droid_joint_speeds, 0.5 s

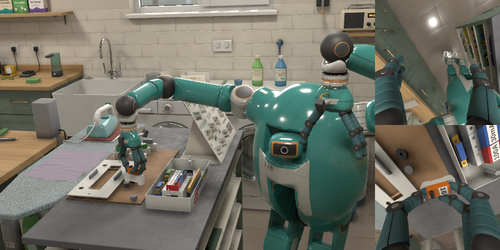R joints 73 89 -60 97 99 -89 -67, 440 -426 1003, 0 1 -100, -4 100 1, 27, tips 0 -26 145, 12 28 147, -12 9 142. L joints 119 81 -72 92 -63 114 -46, 406 305 1247, 0 0 -100, 0 -100 0, 126, tips 0 75 145, 12 -74 147, -12 -74 147. Torso joints 481. Base. Camera 1390 789 1647, -68 -67 -30, -69 72 -5

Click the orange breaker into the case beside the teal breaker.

[0.32, 0.22, 0.03, 0.18, 0.24, -0.28, 1.56, 0.90, 0.000, 0.000, 0.000, 0.000, 0.000, 0.000, 0.000, 0.000, 0.000, 0.00, 0.00, 0.00, 0.00, 0.00, 0.00, 0.00, 0.00, 0.000, 0.000, 0.000, 0.000, 0.000, 0.000, 0.000, 0.000, 0.000, 0.000, 0.000, 0.000, 0.000]
